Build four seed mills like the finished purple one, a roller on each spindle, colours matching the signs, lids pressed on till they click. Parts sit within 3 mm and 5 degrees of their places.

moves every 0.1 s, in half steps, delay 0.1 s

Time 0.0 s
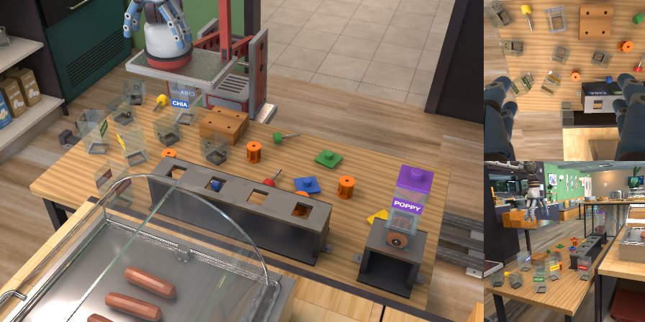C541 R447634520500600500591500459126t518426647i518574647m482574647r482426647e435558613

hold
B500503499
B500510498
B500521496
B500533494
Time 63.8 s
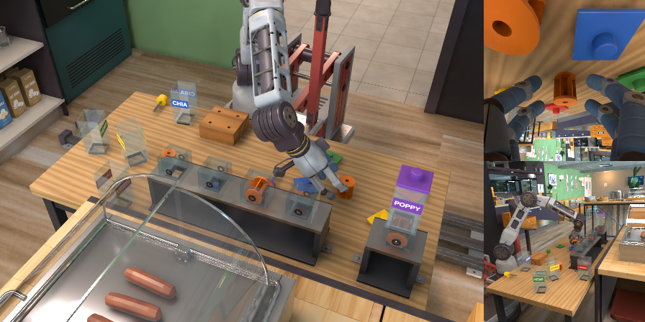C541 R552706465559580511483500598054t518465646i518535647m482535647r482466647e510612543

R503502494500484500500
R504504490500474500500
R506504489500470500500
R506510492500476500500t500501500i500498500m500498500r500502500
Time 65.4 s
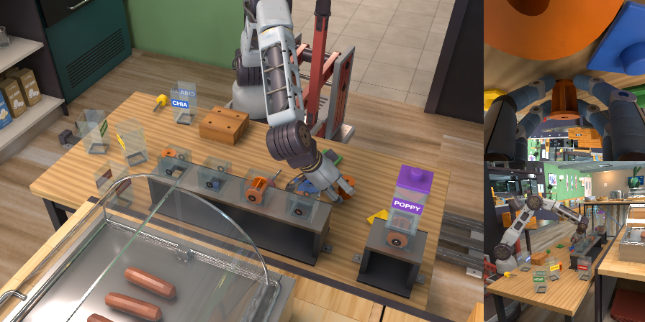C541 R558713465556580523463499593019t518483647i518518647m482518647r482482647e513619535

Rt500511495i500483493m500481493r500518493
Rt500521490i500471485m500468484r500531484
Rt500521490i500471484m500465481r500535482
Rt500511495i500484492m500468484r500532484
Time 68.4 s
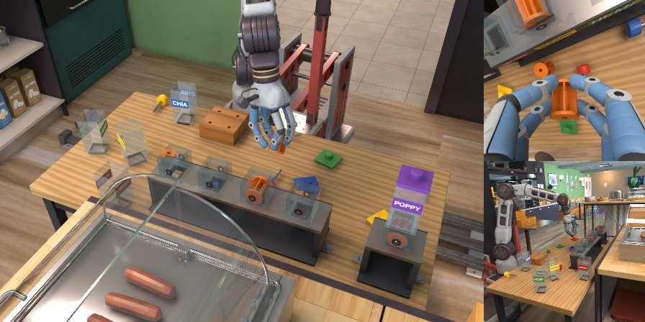C541 R515677471511596475430526566013t518486647i518514647m482518648r482482648e507598578

R443462505477486531500
R443466496478486529500m500480491r500520491
R444468488477486531500m500479491
R445474481477488531500r500521491
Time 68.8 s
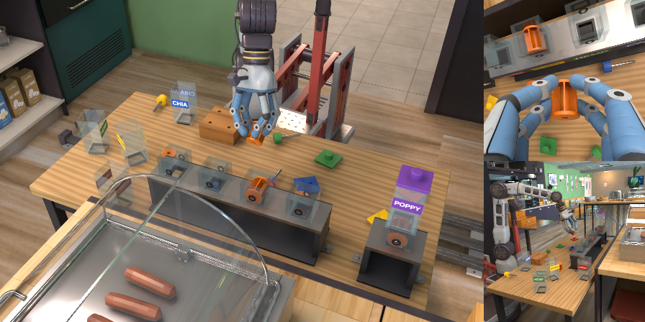C541 R503669471495591459419520555013t518486647i518514647m482518648r482482648e507596589

R447480471478488532500m500478490r500522490
R447486460481488532500
R446492444481488532500m500477490r500523490
R444496434483490528500m500477489r500523489
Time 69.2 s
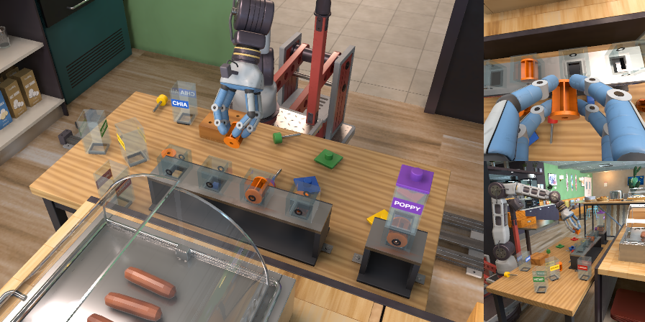C541 R491665464480582446411508545013t518486647i518514647m482518648r482482648e507596592

R450500434487494521500m500476489r500524489
R460504444493498513500
R478512466m500475488r500525488
R490520487
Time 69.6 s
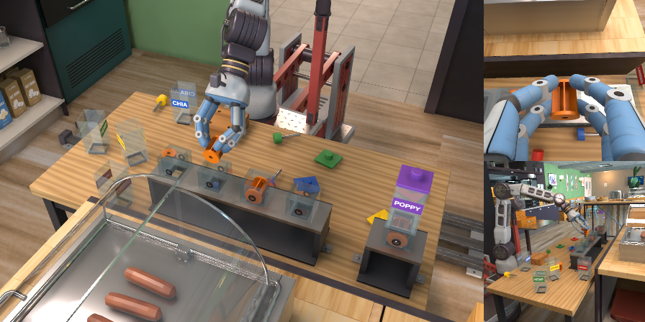C541 R482665451473574439409500541013t518486647i518514647m482518648r482482648e506597583

R499514499m500474488r500526488
Rm500473487r500526487
R501500501r500527487
Rm500472486r500527486
Rr500528486
hold
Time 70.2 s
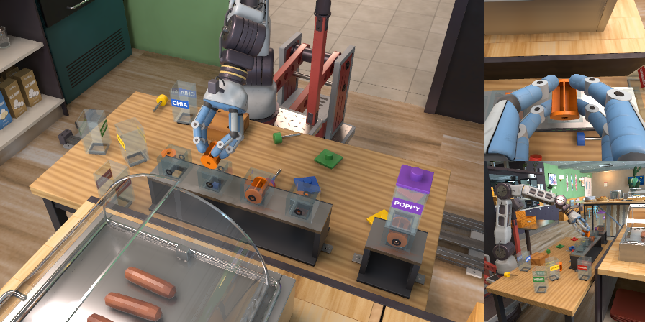C541 R481668451472574439409500541013t518486647i518514647m482518648r482482648e505597581

R499506501496500501500m500471485r500529485
R500516503490500504500m500470485
R501522504490498504500r500530485
R503518503m500469484r500530484
R499512499r500531484
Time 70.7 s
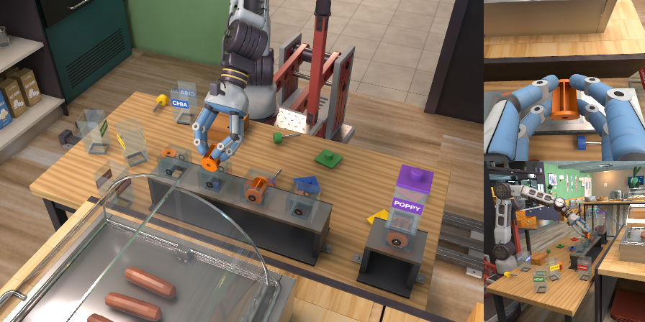C541 R481670451471571435409500541013t518486647i518514647m482518648r482482648e506597582

R499506496m500468483r500531483
R497504497497500503500r500532483
R500506503489500505500m500468482r500532482
R501510507483502508500m500467482r500533482
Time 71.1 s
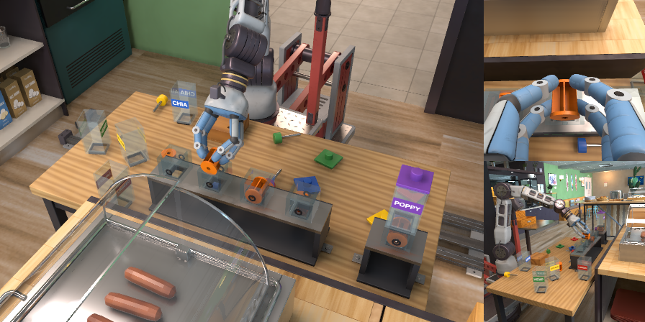C541 R481672451471570434409500541013t518486647i518514647m482518648r482482648e506597582

R504512507481500510500
R506508506486500505500m500466481r500534481
hold
Rm500465481
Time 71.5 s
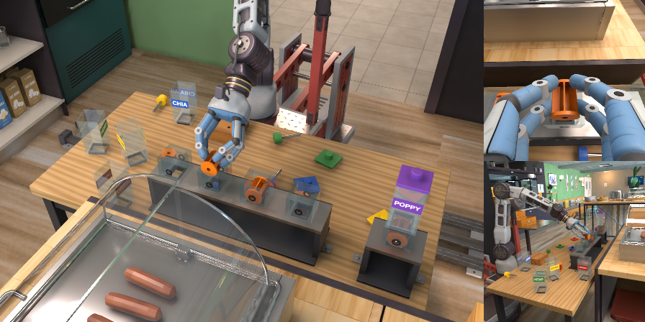C541 R482674452468560427409500541013t518486647i518514647m482518648r482482648e506597584

Rm500465480r500535480
hold
Rt500498500i500502500m500466480r500534480
Rt500495500i500506500m500469482r500530482
Rt500491500i500509500m500473484r500526484
Rt500490500i500511500m500478486r500522486
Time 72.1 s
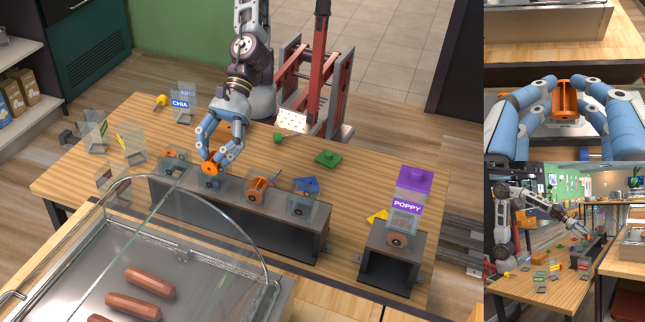C541 R482673452467560427409501541017t518484647i518516647m482518647r482482647e506597584

Rt500489500i500511500m500483488r500517488
Rt500489500i500512500m500489491r500511491
Rt500492500i500509500m500492493r500508493
Rm500495495r500505496
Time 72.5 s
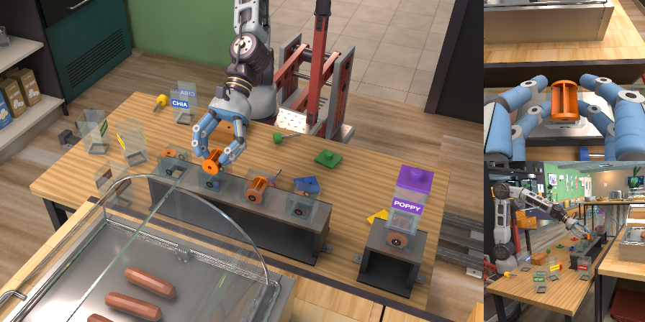C541 R482673452467560427409501541043t518470647i518529647m482519644r482481644e506597584

Rm500497497r500503498
Rm500500499r500500499
Rm500503501r500498501
Rm500506503r500495502
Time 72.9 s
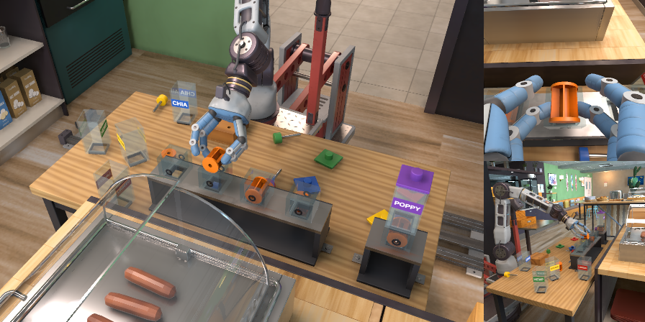C541 R482673452467560427409501541052t518466647i518534647m482519641r482480642e506597584

Rm500511504r500489504
Rm500512504r500488504
Rr500490503
Rm500505501
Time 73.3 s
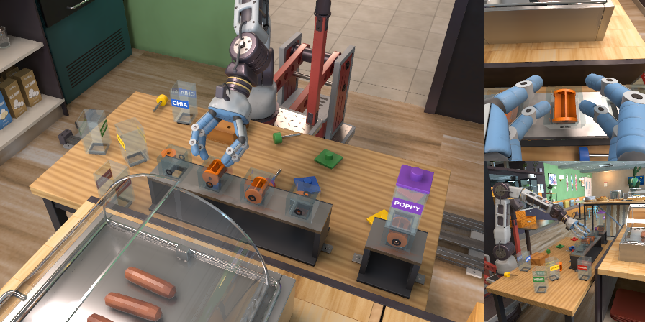C541 R482673452467560427409501541053t518466647i518534647m482531646r482469646e506597584

hold
hold
hold
R500480500
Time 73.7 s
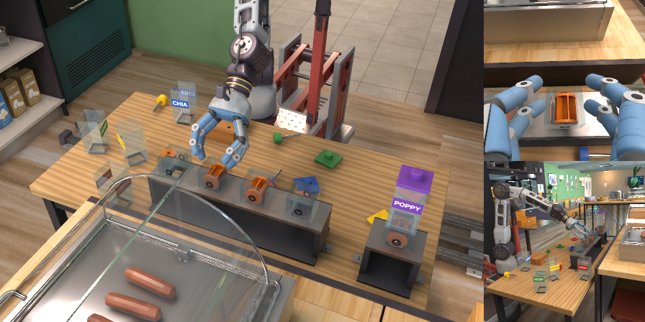C541 R482673452467560427409501541053t518466647i518534647m482534646r482466647e506597584

R499464504501500501500
R497472520504498504500
R497500537510496507500
R497516545517492514500
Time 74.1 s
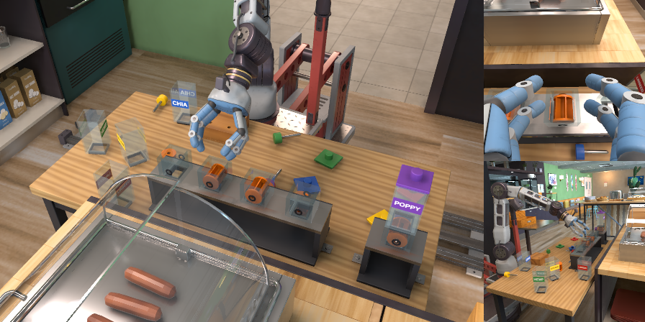C541 R481669454467561428408498540053t518466647i518534647m482534646r482466647e506596587

R495520547524488522500
R495520541529484524500
R497514537532484525500
R498514530532484525500
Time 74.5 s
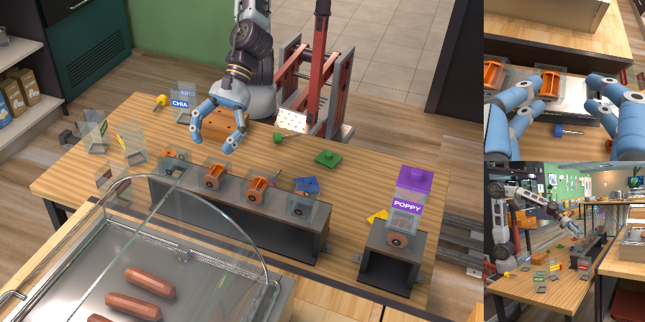C541 R480673463464567435407479530053t518466647i518534647m482534646r482466647e507596592

R498512530531484523500
R497514528531484523500
R497514528532482522500
R497514528534482520500
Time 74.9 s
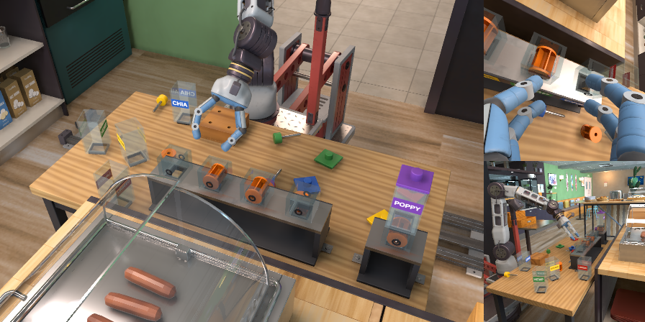C541 R480675470459574446410459512053t518466647i518534647m482534646r482466647e507596593

R498514530532482519500
R497514528532482519500
R497514528532482519500
R494514528534482517500
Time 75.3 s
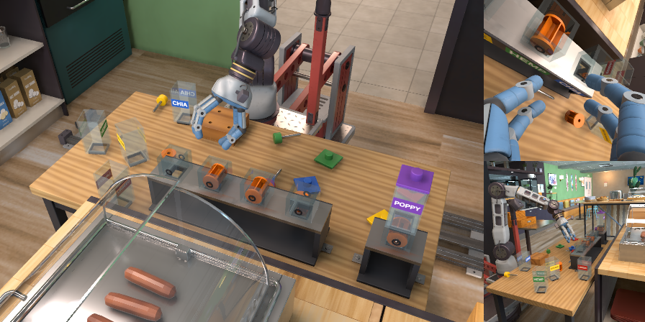C541 R479678476455579458416446490053t518466647i518534647m482534646r482466647e507596592

R493516527534480515500
R490518524534480515500
R490518524534480515500
R488518522535480513500
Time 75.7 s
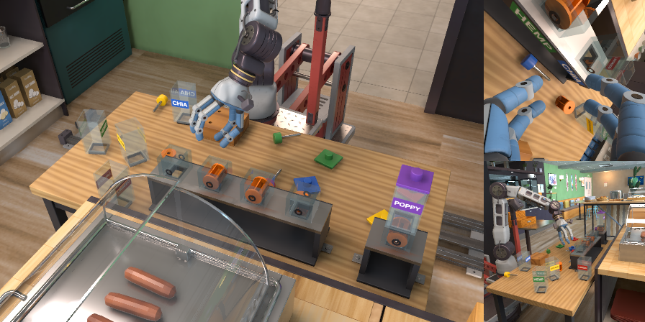C541 R477682482451582470426443465053t518466647i518534647m482534646r482466647e507596590

R487520521534480512500
R483522520534480512500
R481522518535480510500
R481522515535480510500
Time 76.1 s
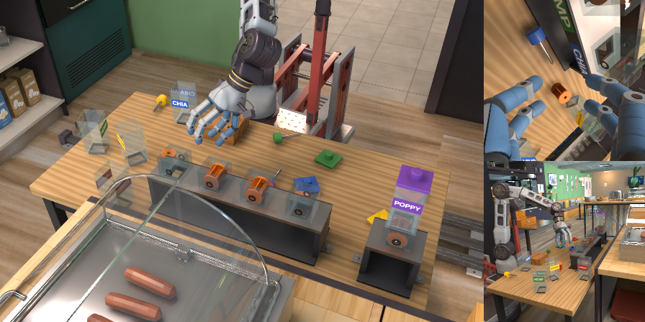C541 R474686486447583482437448442053t518466647i518534647m482534646r482466647e507597586

R480522514537480509500
R479522512537480509500
R477522508535482508500
R477522505535482505500
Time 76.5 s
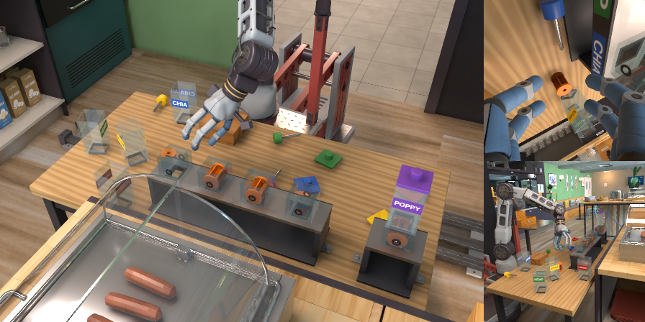C541 R470690490444583496450462422053t518466647i518534647m482534646r482466647e507598579

R476522504535480505500
R474524505538480505500
R472526505537480503500
R466538505535482502500
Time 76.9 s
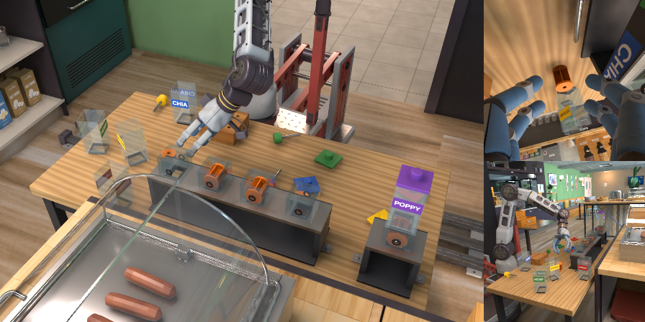C541 R465695491441580509462482409053t518466647i518534647m482534646r482466647e506600571

R463544508533484502500
R470548507524488502500
R480542505
R491526503
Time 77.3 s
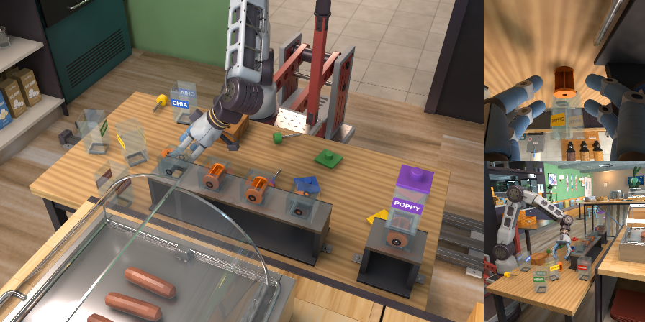C541 R458704493439577518472500404053t518466647i518534647m482534646r482466647e504603561

R496510501
hold
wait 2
R497512500500502500500i500499500r500501500
R492526500500504500500t500502500i500498500m500499501r500502500
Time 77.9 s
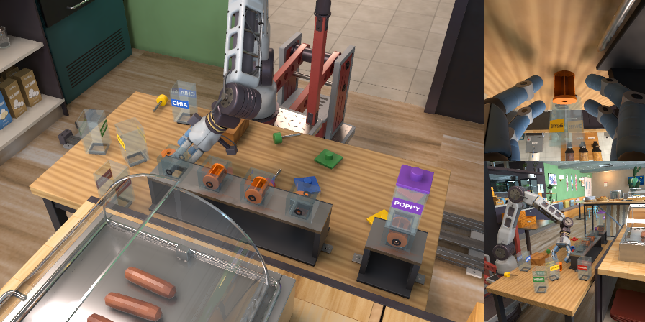C541 R458706493439577518472500404053t518466647i518534647m482534646r482466647e503604560

R486532503t500504499i500496499m500497500r500504499
R482526504t500508498i500490498m500490498r500510498
R482518507t500501500i500499500m500498500r500502500
R483514505t500500501i500500501m500500501
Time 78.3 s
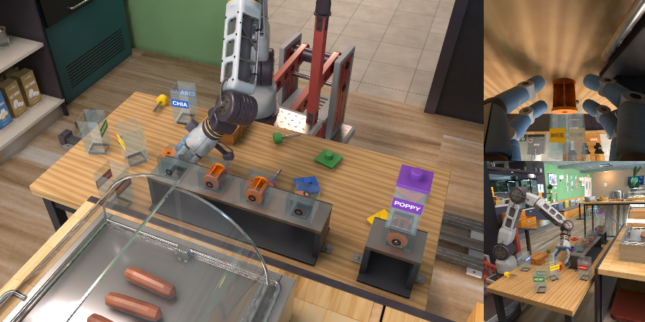C541 R455711493439577519470500404044t518470646i518530646m482530646r482470646e502605557

R487506504t500502501i500499501m500499501r500501501
R493502501t500507500i500494500m500494500r500506500
R496502501t500510500i500491500m500490500r500510500
Rt500511500i500489500m500489500r500511500
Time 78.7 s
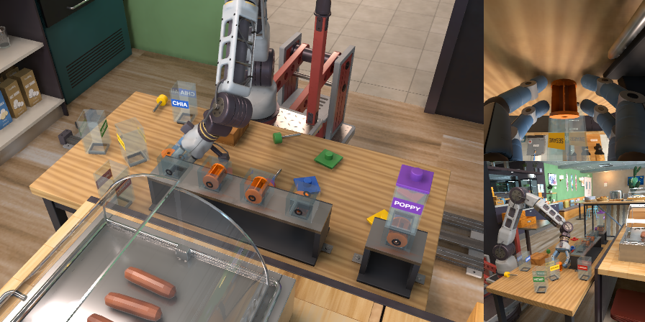C541 R452713494439577519470500404039t518473647i518528646m482528647r482473646e501605556

Rt500501500i500498500m500498500r500501500
Rt500514495i500481493m500481493r500518493
Rt500525488i500465483m500466482r500534483
Rt500527486i500464480m500462479r500538479
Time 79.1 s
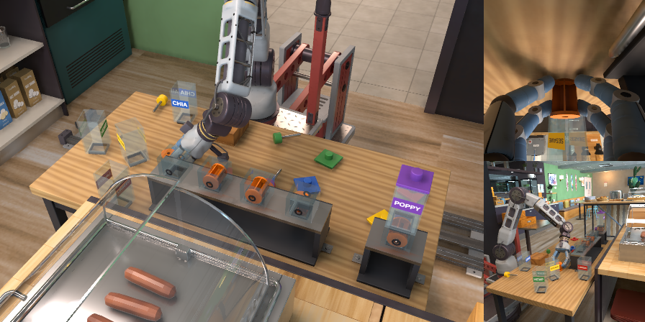C541 R452713494439577519470500404020t518483646i518518645m482518646r482482646e501605556

Rt500518490i500475485m500459476r500541476
Rt500516491i500478487m500460477r500540477
R500500500t500514492i500481489m500463479r500537479
Rt500512493i500483491m500465481r500535481
Rt500511494i500485492m500467483r500532483
R500494500t500509496i500488494m500470485r500530485
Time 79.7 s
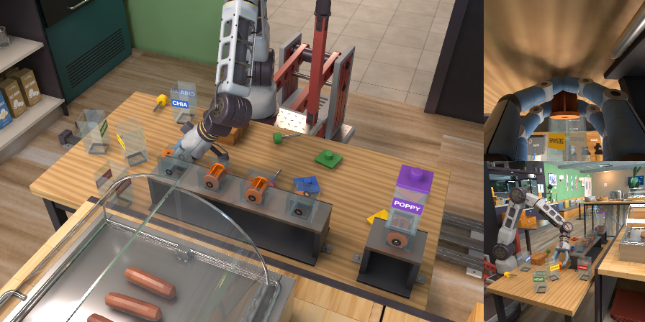C541 R452713494439577519470500404000t518494642i518504640m482518646r482482646e501606556

R500470500t500502499i500497498m500479491r500521491
R500442500499502501500t500495501i500506502m500489496r500511496
R500420500492506500500t500491503i500513505m500496499r500504499
R499414501484510498500
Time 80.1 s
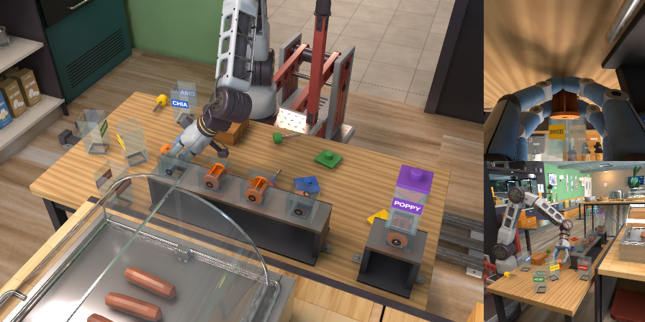C541 R452707494439577519470500405000t518492643i518505641m482518646r482482646e501604559

R499422501476514498500t500503499i500496499m500484494r500516494
R499442501470518498500t500517492i500477488m500470485r500529485
R499456501466522497500t500524486i500466478m500460475r500540475
R499464501468522495500t500517490i500477484m500461476r500539476
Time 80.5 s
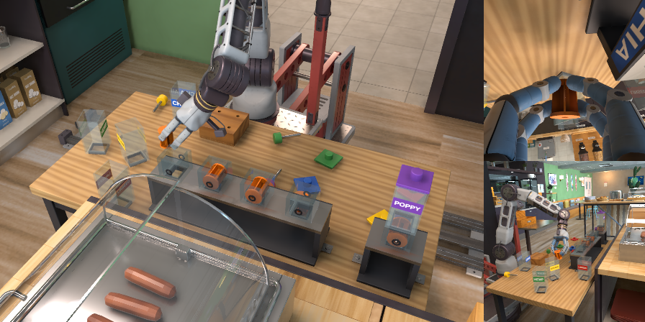C541 R452692494441580512461486409000t518492642i518506642m482518646r482482646e502600571

R500466503468522495500t500509495i500487493m500469484r500531484
R501466501466522494500t501502499i500497499m500477490r500522490
R499464501466522494500t500495502i500506503m500487495r500513495
R499466499468522492500t500490504i500514505m500496499r500504499
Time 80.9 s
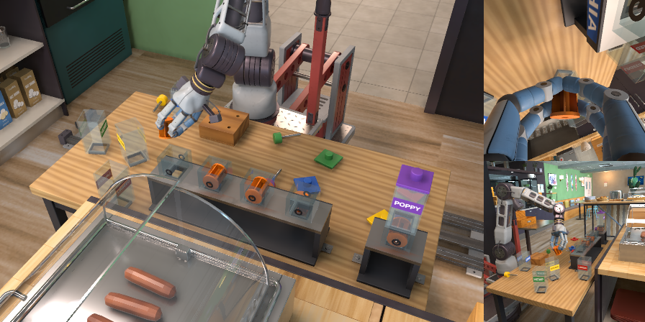C541 R452685494445584502447468422000t518493642i518504640m482518646r482482646e503598580

R500466494469522491500t500491503
R502468493469524491500t500504498i500495498m500482493r500518493
R502468487469524491500t500518491i500475487m500468484r500531484
R502472484470522490500t500526485i500465477m500458473r500542473
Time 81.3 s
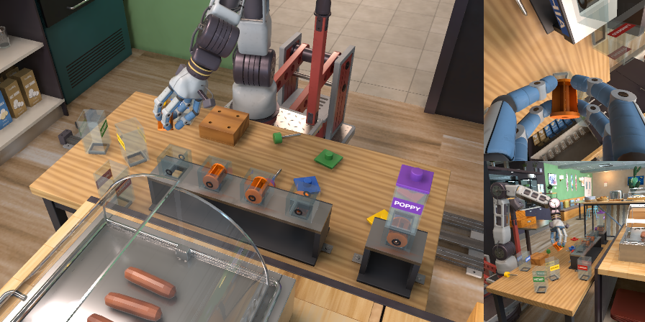C541 R452678493450586492434455440013t518486644i518514644m482518647r482482646e504597587

R503474480470522487500t500518489i500475483
R502476479470522487500t500510494i500485491m500465481r500535481
R503478475470524487500t500503498i500494497m500474487r500526487
R505482473470524487500t500497501i500503502m500483493r500517493
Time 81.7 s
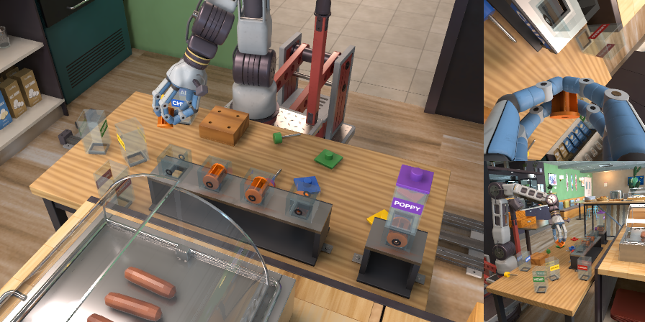C541 R453673489455587481422451462000t518494641i518504640m482518646r482482646e504596590

R506486472470522487500t500490504i500513505m500494498r500506498
R503486472472522485500t500490504i500514506m500496499r500504499
R505488470472522483500t500499501i500502501m500487495r500513495
R503488469472524483500t500515493i500480490m500471486r500529486
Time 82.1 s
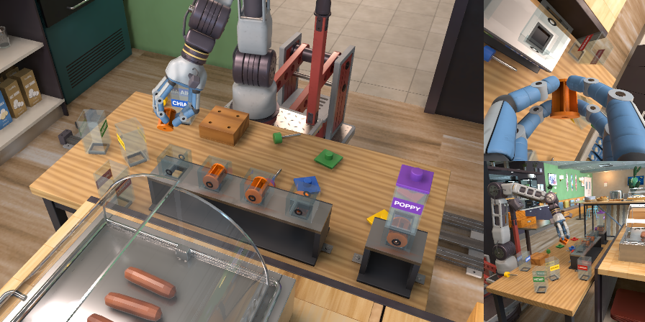C541 R454669483459587471413454485013t518485644i518513644m482518647r482482646e504596591

R505488470472524483500t500527485i500464476m500458473r500542473
R505488470473522481500i500471480m500457472
R505488470473522481500t500513492i500481488m500461477r500538477
R505488470472522480500t500506496i500490495m500469484r500531484
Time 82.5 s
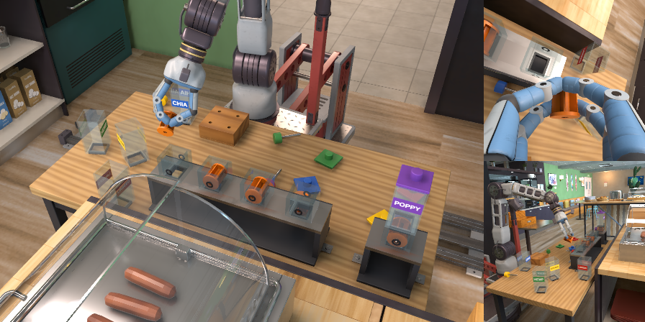C541 R455667476465585461407465508000t518494641i518503639m482518646r482482646e504596591

R505488470473522478500t501500500i500499500m500478491r500522491
R505488470473520478500t500493503i500508504m500488496r500512496
R505486465476520478500t500489504i500515506m500496498r500504498
R506486460476520478500
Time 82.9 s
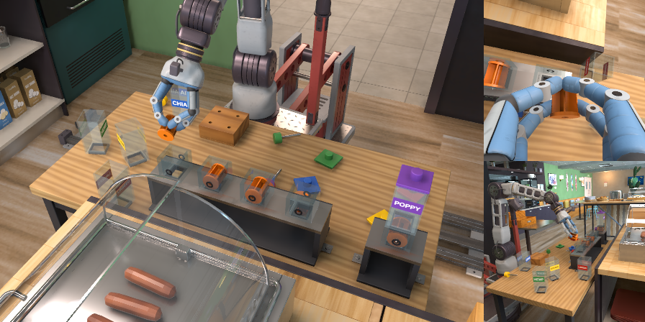C541 R456664470470581450406482528000t519491642i518506641m482518647r482482646e504596590

R505496459482516481500t500507497i500492496m500479491r500521491
R505510468486512486500t500522489i500471483m500464480r500536480
R503524480t500527485i500464477m500457473r500543473
R502530493496502499500t500517490i500476484
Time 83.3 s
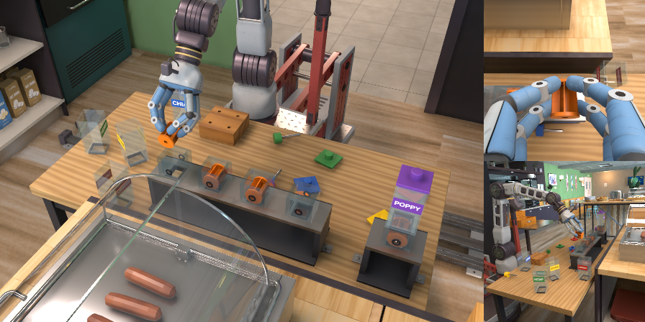C541 R457663462474578443408499540000t518493641i518505640m482518646r482482646e502597587

R500524500t500510495i500486492m500465481r500535481
Rt500503498i500494497m500473487r500527487
Rt500497501i500503502m500482493r500518493
R500500500t500490504i500513506m500492498r500508498
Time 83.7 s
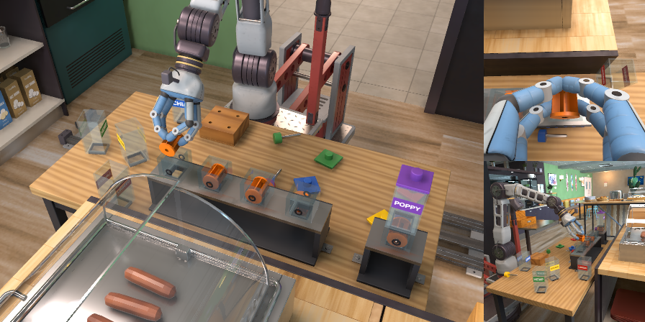C541 R457668461474577442409500541000t518493641i518504639m482518646r482482646e502597586

Rt500489504i500515506m500496499r500504499
Rt500499500i500501500m500485494r500515494
Rt500517492i500478488m500469484r500531484
Rt500527485i500464477m500457473r500543473
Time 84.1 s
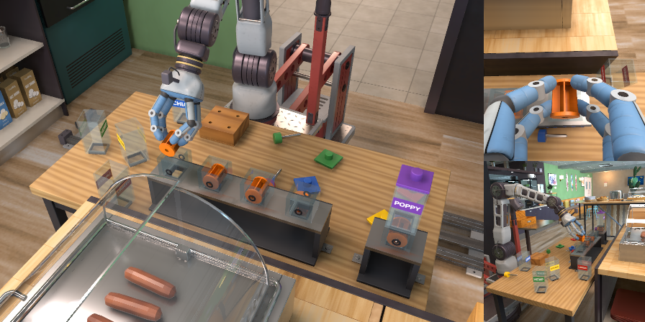C541 R457668461474577442409500541016t518484644i518515644m482518647r482482646e502597586

Rt500521489i500472482
Rt500513493i500482489m500461477r500538477
Rt500506496i500491495m500469484r500530484
Rt500499500i500500501m500478491r500522491
Rt500493503i500509504m500488496r500512496
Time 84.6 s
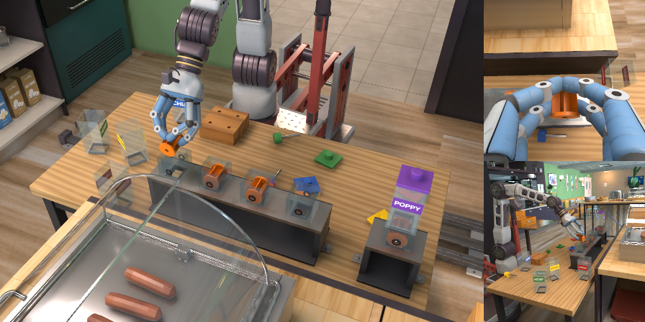C541 R457668461474577442409500541000t518493641i518504639m482518647r482482646e502597586

Rt500489504i500516506m500496498r500504498
Rt500496502i500506503m500489496r500511496
Rt500512494i500484491m500472486r500528486
Rt500526486i500466478m500459474r500541474
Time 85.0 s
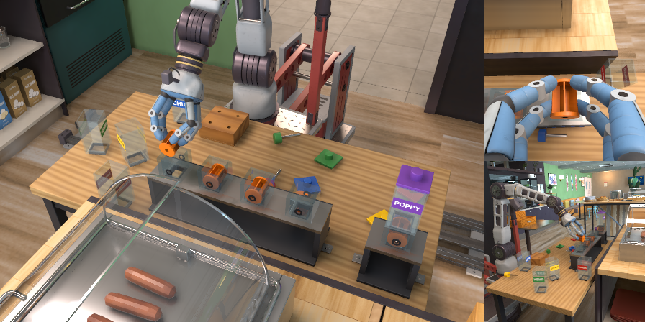C541 R457668461474577442409500541013t518485644i518514644m482518646r482482646e502597586

R501506501497500500500t500522487i500470480m500457473r500542473
R501516504496502501500t500513493i500481489m500461477r500539477
R501520504494502503500t500507497i500490496m500469484r500531484
R500518500t500501500i500499500m500477490r500522490
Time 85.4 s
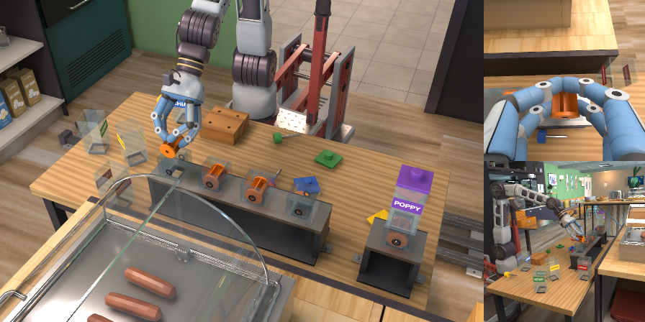C541 R458670462473576441409500542000t518493641i518504639m482518646r482482646e502597586

R499512499t500494502i500508503m500487495r500513495
R499506496t500489504i500515506m500496499r500504499
R499504499496500501500
R500508503489500505500t500506497i500492496m500479491r500521491
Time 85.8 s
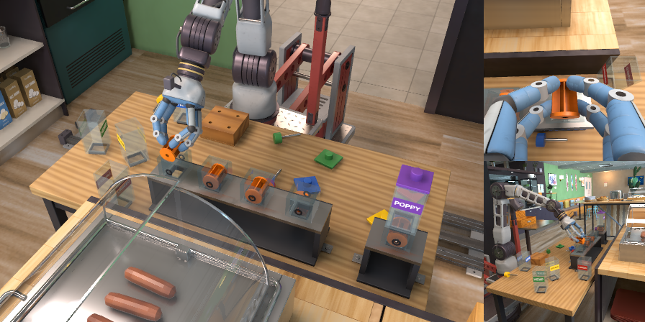C541 R457672461472575440409500542013t518485644i518514644m482518646r482482646e502597586

R501510507483500508500t500522489i500470483m500464480r500536480
R504510507483500508500t500526485i500464477m500457473r500542473
R504508507486500505500t500517491i500477485
Rt500510494i500486492m500464480r500535480
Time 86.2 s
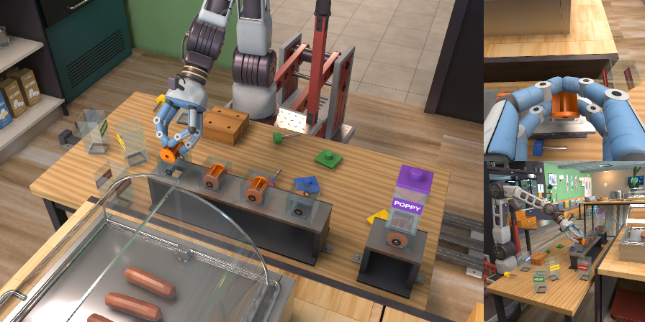C541 R458673462469567432409500542000t518494640i518503639m482518646r482482646e503596589

Rt500503498i500495498m500473487r500527487
Rt500497501i500504502m500482493r500518493
Rt500490503i500513505m500492497r500508497
Rt500489504i500515506m500496499r500504499
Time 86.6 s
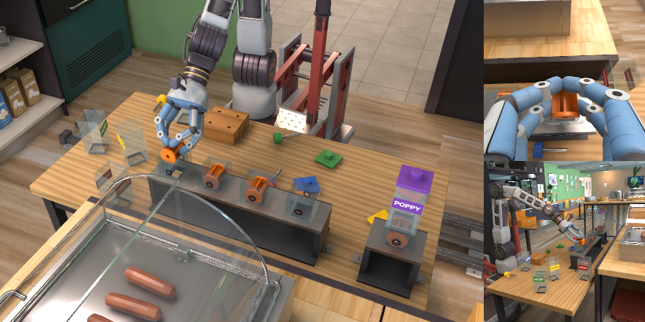C541 R458674463469565431409500542000t518491641i518506640m482518646r482482646e504596590

Rt500500501i500501500m500485494r500515494
Rt500517492i500478488m500469484r500531484
Rt500527485i500464477m500457473r500543473
Rt500520488i500472482
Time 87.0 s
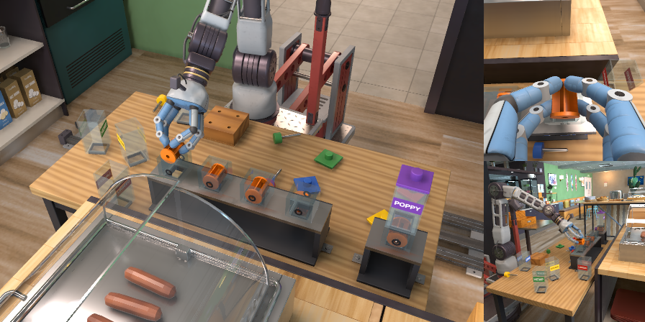C541 R458674463469565431409500542000t518493641i518504639m482518646r482482646e504596590

Rt500513493i500482490m500461477r500539477
Rt500507497i500491496m500468484r500531484
Rt500501500i500499500m500477490r500522490
Rt500494502i500508504m500487495r500513495
Rt500489504i500516506m500496499r500504499
Ri500514505
Rt500506497i500492496m500479491r500521491
